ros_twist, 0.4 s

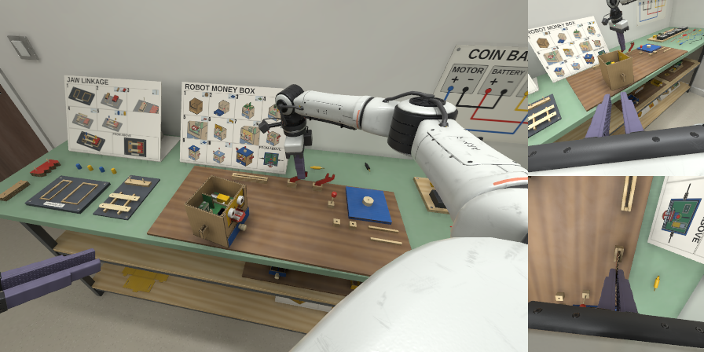R 520 -517 71, -10 -19 -98, 63 -77 9, 3. L 516 55 158, 12 -91 -39, -99 -13 0, 20. Base. Head -39 40. Camera 136 -53 558, 60 -48 -64, -63 -78 0

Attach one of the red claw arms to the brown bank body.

right_twist: {linear: {x: -0.002, y: 0.002, z: 0.030}, angular: {x: 0.00, y: 0.00, z: 0.00}}
right_gripper: {position: 0.000}
left_twist: {linear: {x: 0.000, y: 0.000, z: 0.000}, angular: {x: 0.00, y: 0.00, z: 0.00}}
left_gripper: {position: 0.020}
cmd_vel: {linear: {x: 0.000, y: 0.000}, angular: {z: 0.000}}
head: {pan: 0.00, tilt: 0.00}
